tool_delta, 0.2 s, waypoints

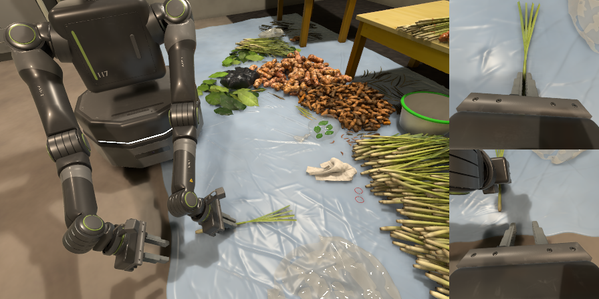R -224 614 259, 62 78 10, 16 0 -99, 35. L -38 689 374, 61 79 10, 16 0 -99, 7. Camera 708, -6 68 73, 100 9 0

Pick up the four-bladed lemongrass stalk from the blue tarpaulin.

R500500500500500500500 L490503496500497500499
